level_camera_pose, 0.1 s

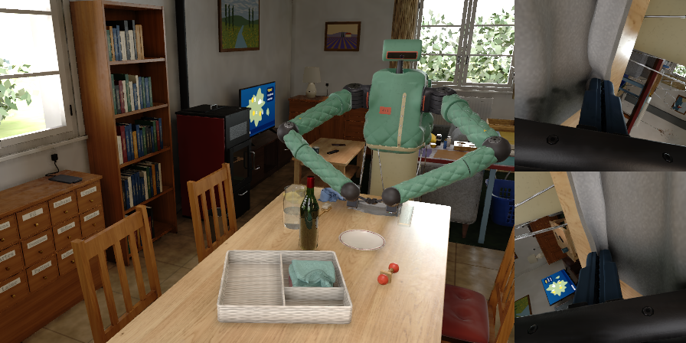R 503 789 2047, 33 50 80, -19 86 -47, 2. L 673 788 1976, 33 50 80, 19 -86 47, 2. Base. Camera 811, 0 30 95, 100 0 0
R626697762533550580481586453002 L668697744533550580519414547002 B500500500

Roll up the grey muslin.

R626697762533550580481586453005 L669697745533550580519414546004
